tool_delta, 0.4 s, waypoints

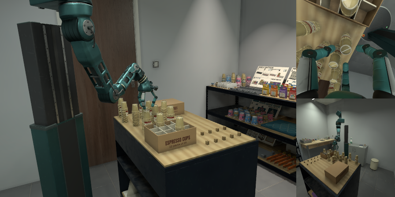R -28 329 1280, 0 100 0, -97 0 -24, 62, tips 0 -40 152, 34 20 152, -34 20 152. Base. Camera 534, -1 22 98, 100 5 0

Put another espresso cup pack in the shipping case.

R501500533500500500494t500503499i495497499m505497499 B500500500
